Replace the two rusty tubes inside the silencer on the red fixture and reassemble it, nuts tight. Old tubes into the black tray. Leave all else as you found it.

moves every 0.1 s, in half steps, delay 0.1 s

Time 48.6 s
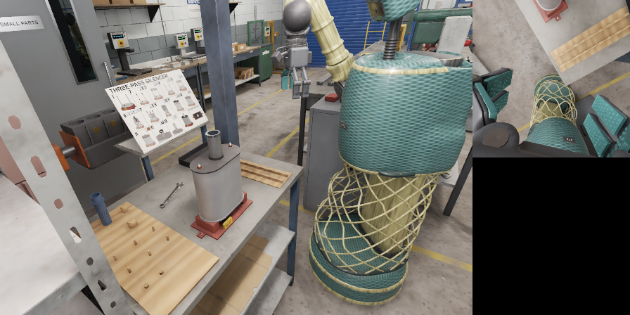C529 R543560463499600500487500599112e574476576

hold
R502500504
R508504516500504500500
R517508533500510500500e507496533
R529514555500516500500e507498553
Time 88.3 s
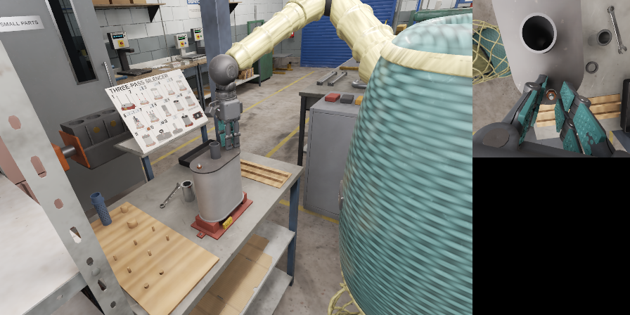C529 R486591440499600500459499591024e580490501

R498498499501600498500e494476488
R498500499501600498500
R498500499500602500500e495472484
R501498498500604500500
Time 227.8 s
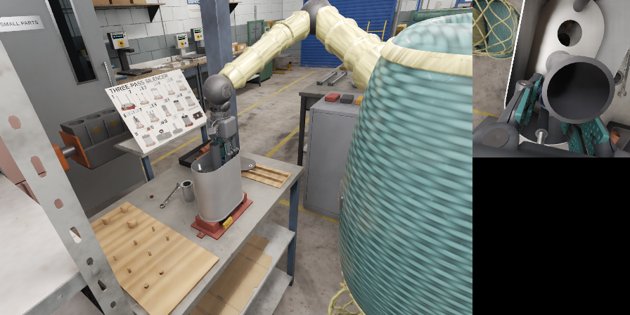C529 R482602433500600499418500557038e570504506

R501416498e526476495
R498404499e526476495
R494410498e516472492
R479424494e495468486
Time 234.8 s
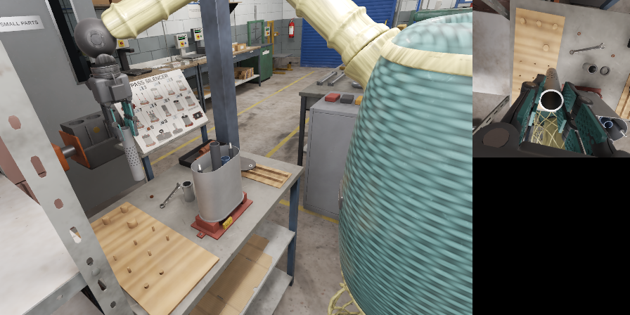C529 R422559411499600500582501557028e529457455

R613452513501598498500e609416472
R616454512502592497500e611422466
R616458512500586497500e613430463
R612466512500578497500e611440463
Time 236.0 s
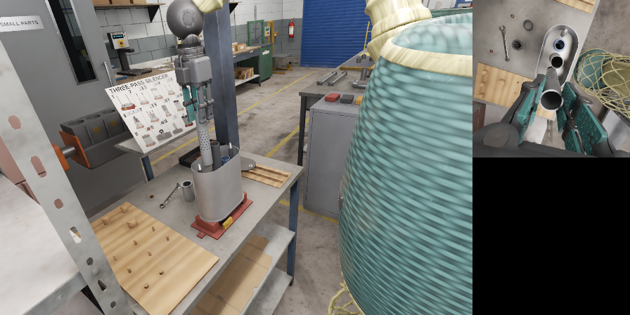C529 R469559416500600500582500443028e564433442

R501504498e496502499
hold
hold
hold
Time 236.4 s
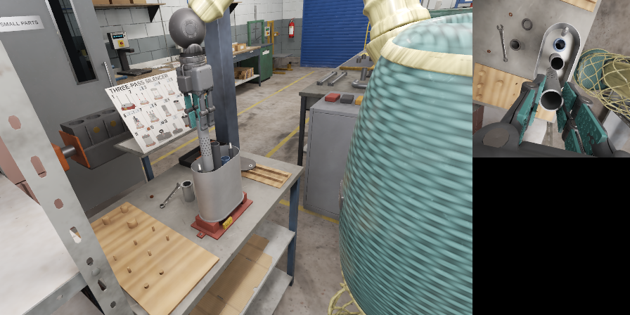C529 R469561416500600500582500443028e563433442

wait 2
R500498497
hold
R500498497
hold
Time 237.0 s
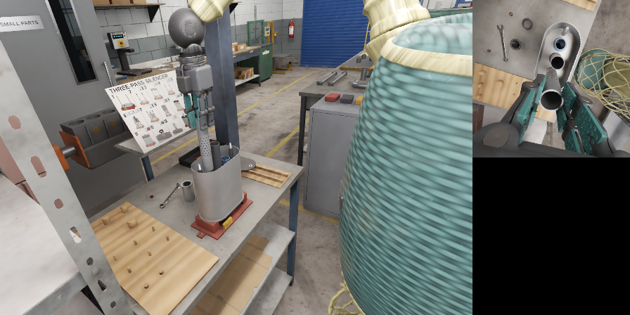C529 R469561416500600500582500443028e563433442

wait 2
R501502498
R501506498
R500508497
R500508497
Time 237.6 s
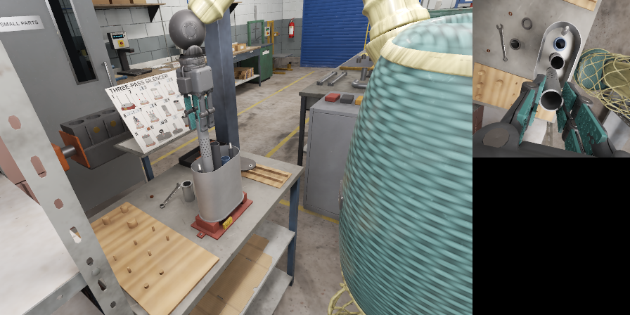C529 R469563416500600500582500443028e562433441

R500508497
R501508498
R501510498
R500510497
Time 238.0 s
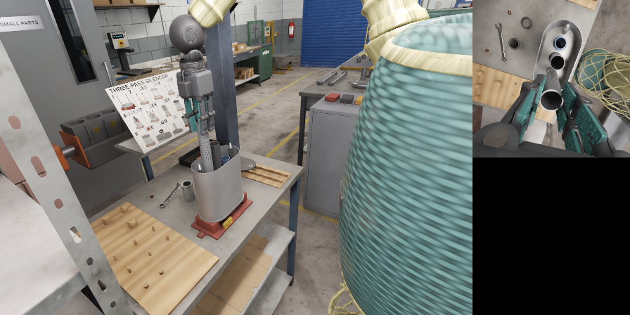C529 R469565416500600500582500443028e561433441

R500508497
R500508497
R501510496
R500510497
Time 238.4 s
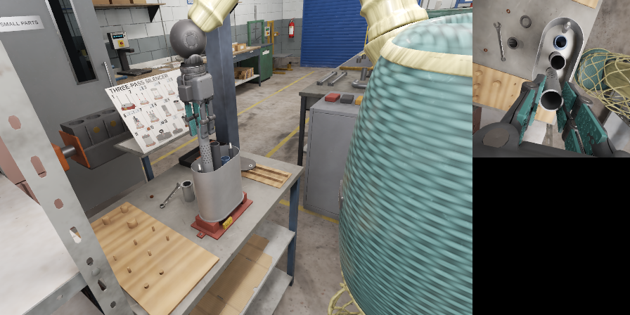C529 R469567415500600500582500443028e558434440

R500508500
R500508500e493504502
R501510498e490504503
R500498500
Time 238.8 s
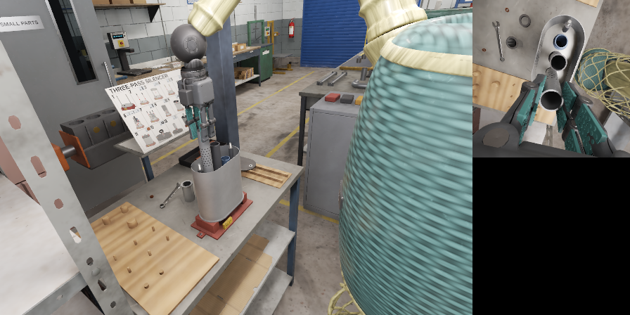C529 R469569415500600500582500443028e557434440

R500498500
hold
hold
hold
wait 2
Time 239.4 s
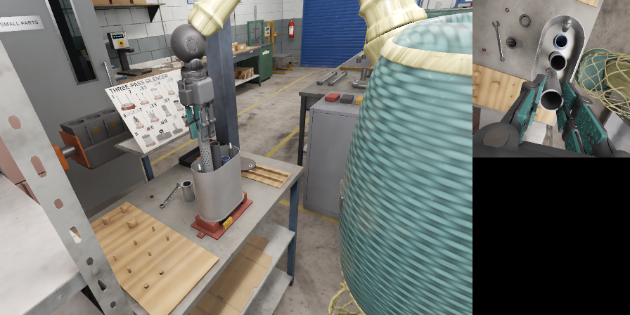C529 R469569415500600500582500443028e557434440

R500500497
hold
hold
R501500498
R503500500500500500500
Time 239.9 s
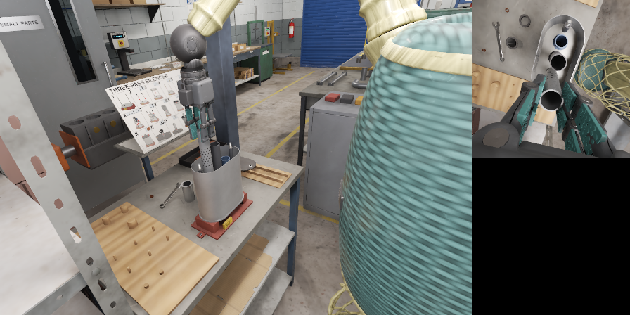C529 R469569415500600501582500443028e557434440

hold
R503502500
R502502501
R500500503
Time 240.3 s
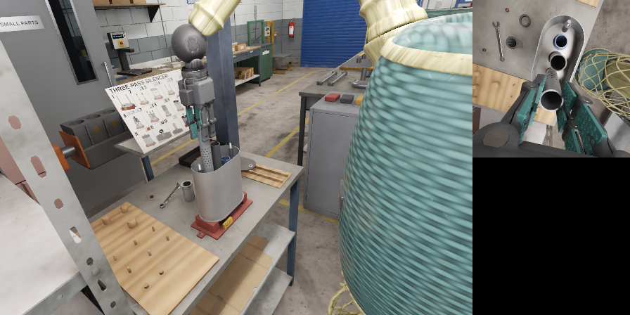C529 R470569415499600500582501443028e557434440

hold
R499500502
R497500500
R496500499
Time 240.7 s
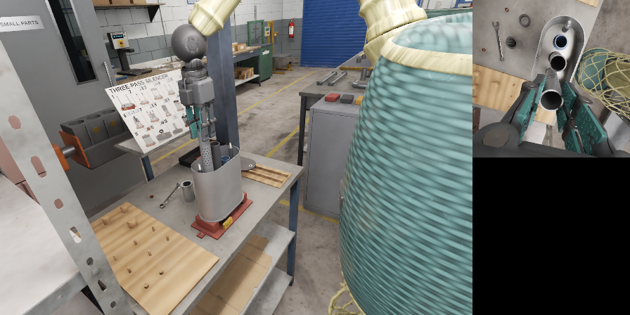C529 R469569415500600500582500443028e557434441

R497500498
R498500496
R499500494
R501500496
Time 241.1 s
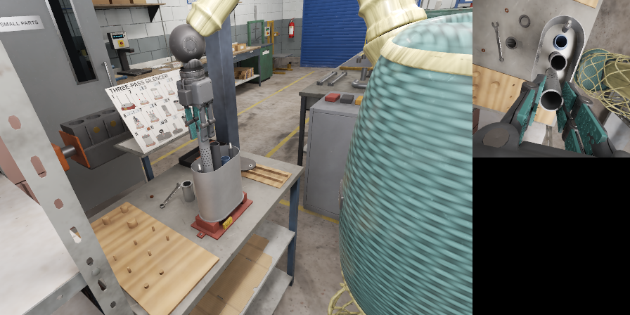C529 R469569415501600501582500443028e556434439

R502500497
R503500500
R503500500
R502502501
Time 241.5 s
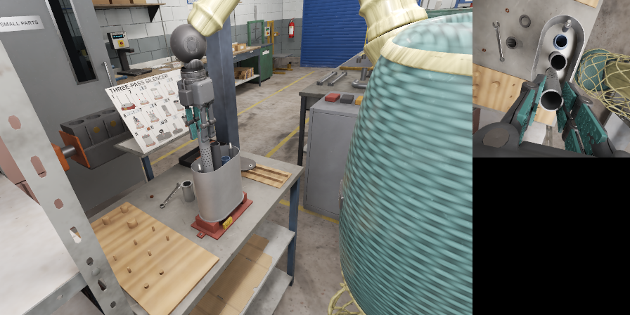C529 R469569415500600501582501443028e557434439

R499502502
hold
hold
hold
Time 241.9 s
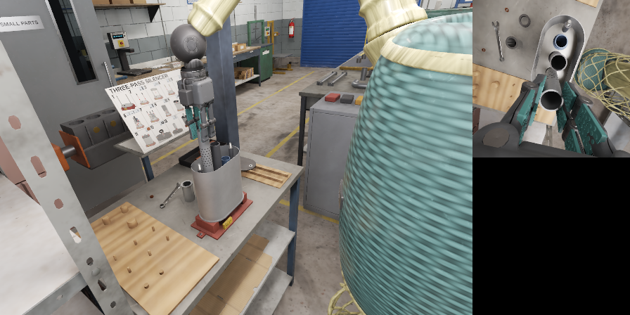C529 R469569415500600500582500443028e557434440

hold
R500506500
R500510500
R500498500
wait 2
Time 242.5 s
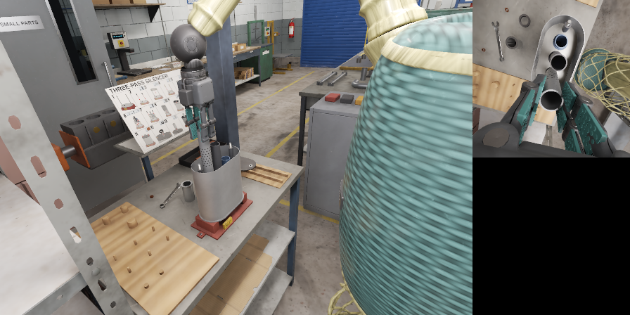C529 R469569415500600500582500443028e557434439

hold
hold
hold
R500500497
R500502497
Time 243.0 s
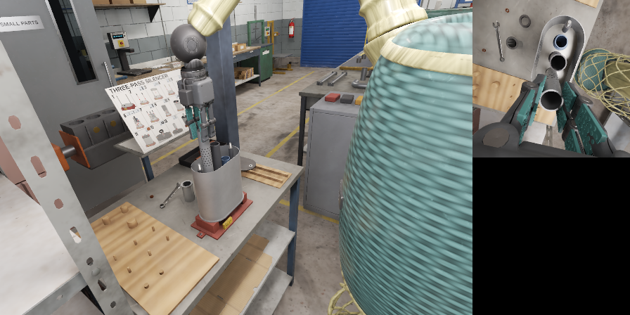C529 R469569415500600501582500443028e557434439

R500502497
R502502497
hold
R504502501
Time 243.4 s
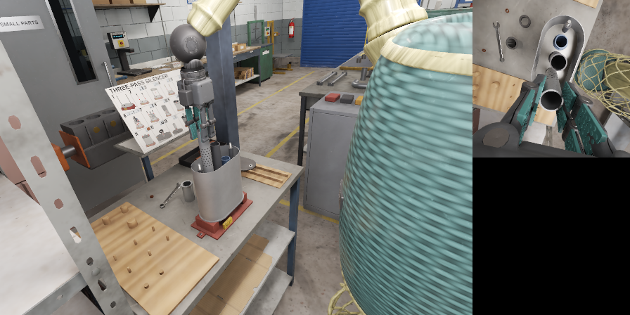C529 R469569415500600501582501443028e557433438

R503502502
R502502504
R500502503
R499502502
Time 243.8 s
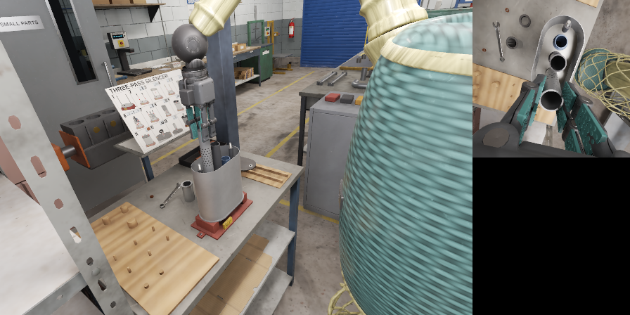C529 R470569415499600500582501443028e557434439

R496502502
R494502501
R496502499
R497502498
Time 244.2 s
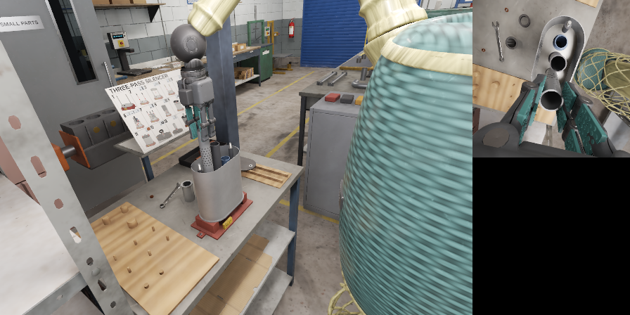C529 R469569416501600500582499443028e556434440

R499502494
R499502494
R499502494
R502502497
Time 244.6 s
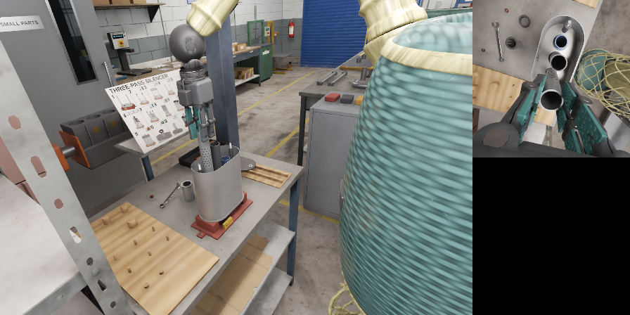C529 R469569415501600501582500443028e556433438

R504502498
R506502499
R502502501
R499502502
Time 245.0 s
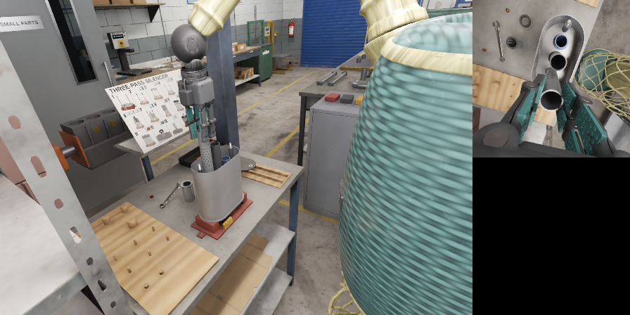C529 R470569415499600501582501443028e557433438

hold
hold
R500502500
hold
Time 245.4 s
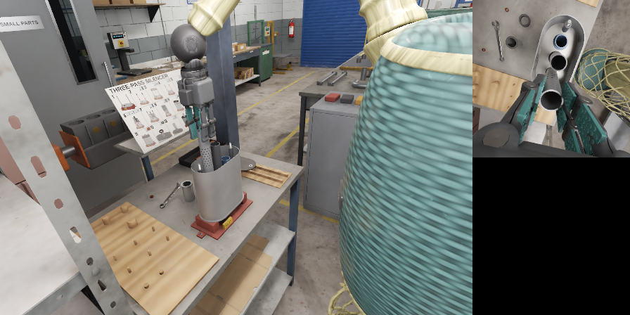C529 R469569415500600500582500443028e557433439

hold
R500506500
R500512500
R500516500e487504500
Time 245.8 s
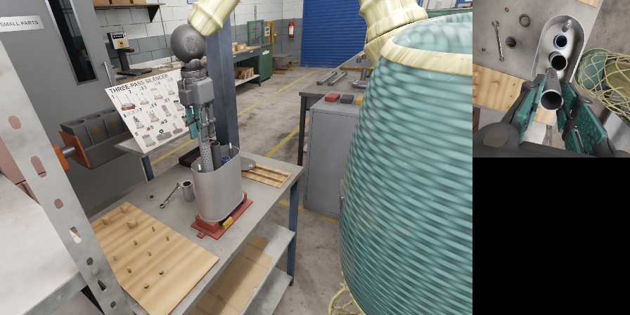C529 R469569415500600500582500443028e556434439

R500498500e501498498
Re504498495
hold
hold
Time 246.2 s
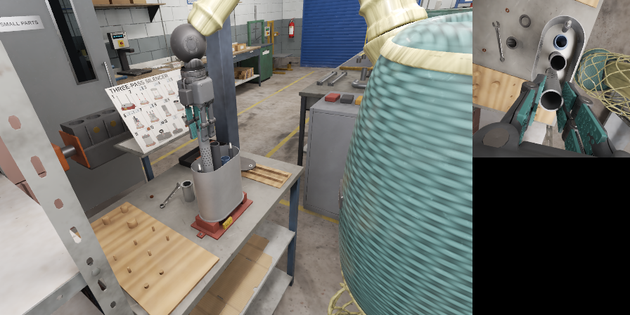C529 R469569415500600500582500443028e557433439

hold
hold
R498500499
R500502497
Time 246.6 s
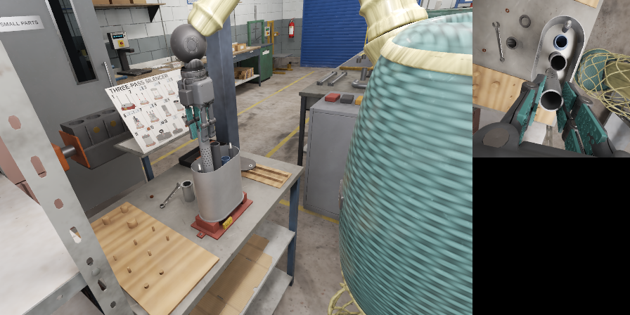C529 R469569415500600501582500443028e557433438

R501502496
R502502497
R504502498
R504502501
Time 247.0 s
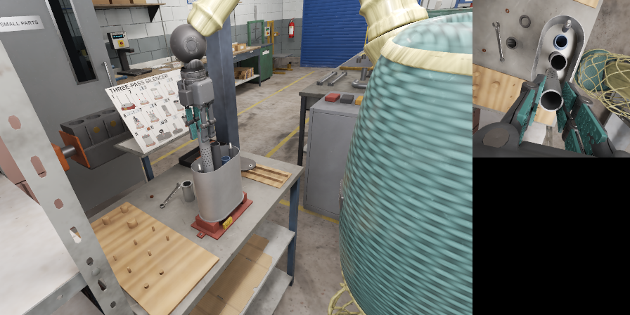C529 R469569415500600501582501443028e556433438

R505502504
hold
R499502504
R496502505
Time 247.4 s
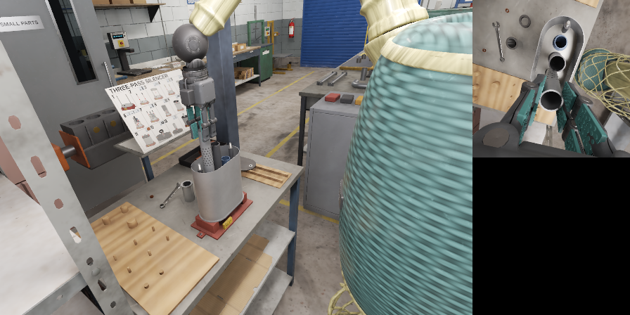C529 R470569415499600500582501443028e557433439

R496502502
R494502501
R494502498
R495502496
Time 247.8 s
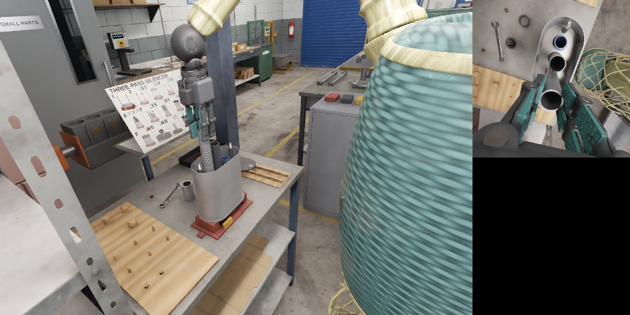C529 R469569416501600500582499443028e556434439

R496502495
R499502494
R502502494
R504502495
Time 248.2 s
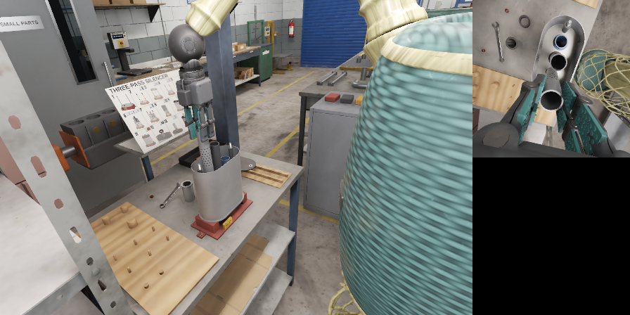C529 R469569415501600501582500443028e556433438

R505502496
R506502499
R502502501
R498502503
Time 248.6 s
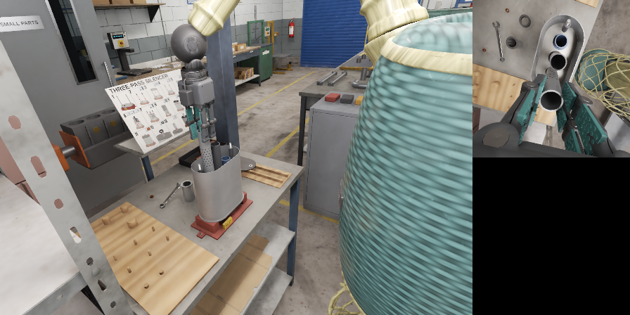C529 R470569414499600501582501443028e557433437

R498502503
hold
hold
hold
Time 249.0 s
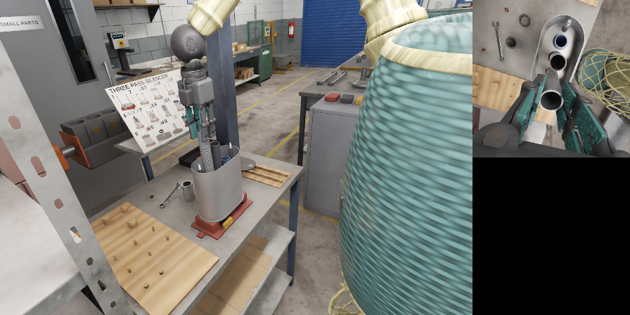C529 R469569415500600500582500443028e557433438

R500506500
R500512500
R500516500
R500498500
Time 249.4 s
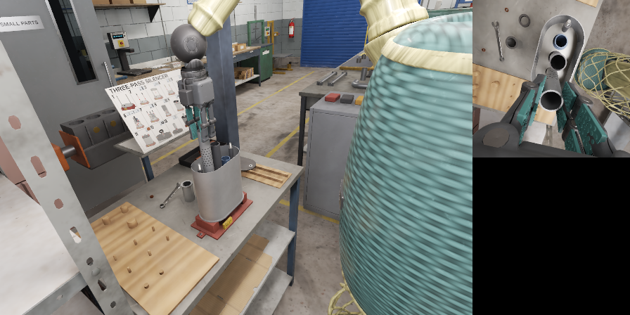C529 R469569415500600500582500443028e556433438

R499498502
hold
hold
hold
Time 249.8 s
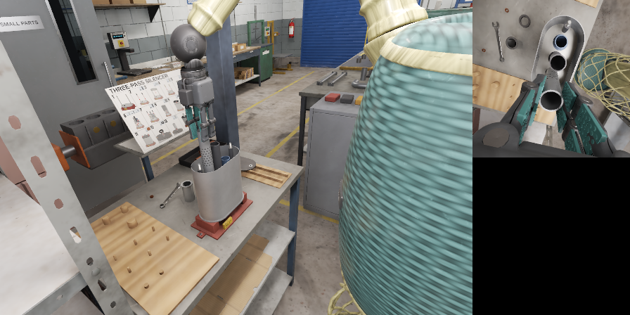C529 R469569415500600500582500443028e557433437

hold
R498500499
R498502496
R501502496
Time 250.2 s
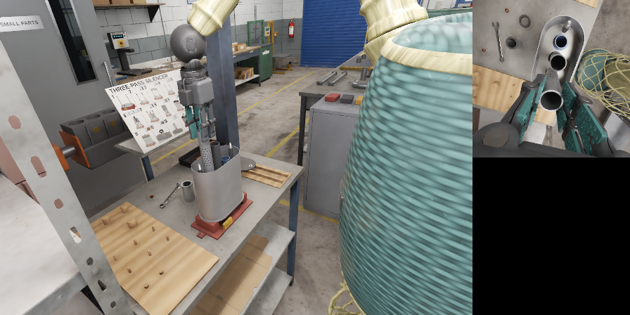C529 R469569415500600501582500443028e556433437

R504502495
R504502498
R506502502
R505502504
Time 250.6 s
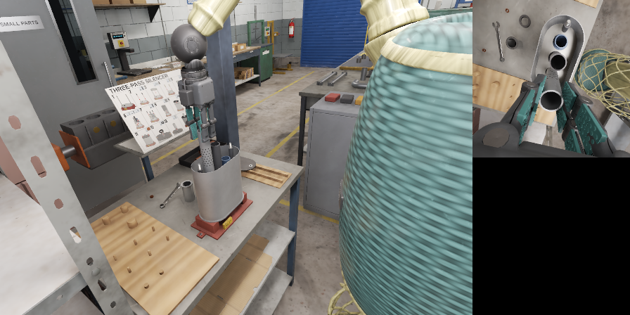C529 R470569415500600501582501443028e557432436

R504502505
R501502506
R496502505
R495502504
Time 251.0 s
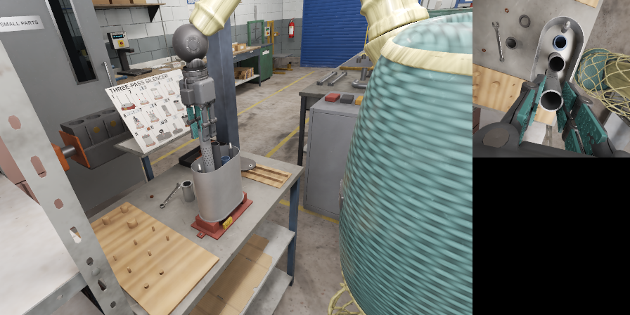C529 R470569416500600500582500443028e557433438

R492502501
R491502498
R494502495
R496502492
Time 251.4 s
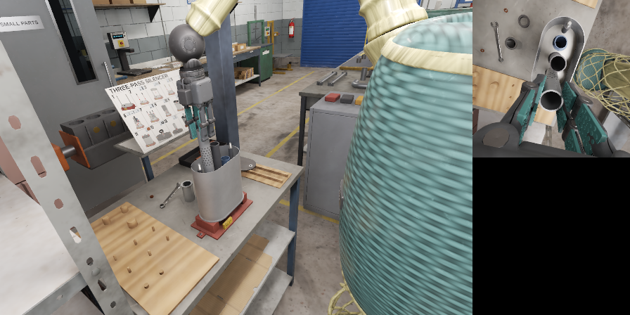C529 R469569416501600500582499443028e555433437

R500502493
R502502494e505500504
R504502495e507502508
R507502498
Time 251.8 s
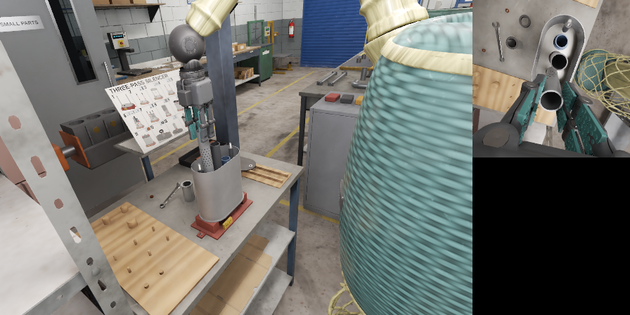C529 R469569414500600501582500443028e555433436

R507502500
R503502502
R498502503
R498502503
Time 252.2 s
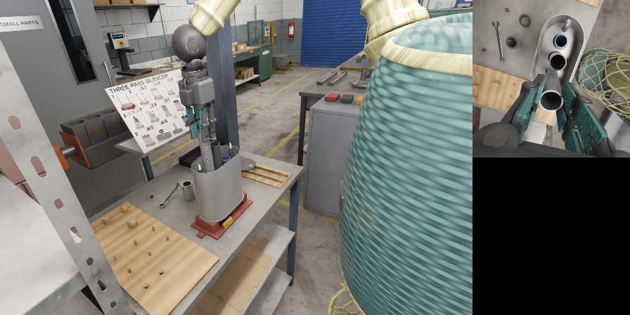C529 R470569415500600500582501443028e557433437

hold
hold
hold
R500506500
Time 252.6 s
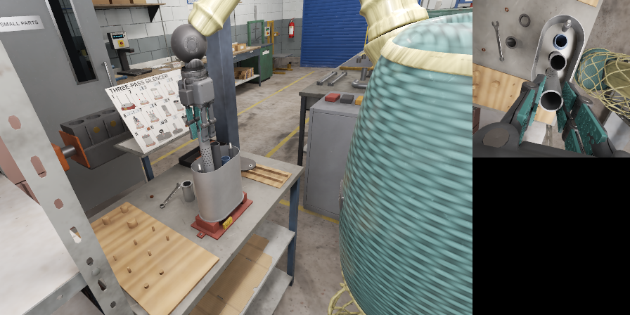C529 R470569415500600500582500443028e557433438

R500512500
R500516500
R499498502
R499498502
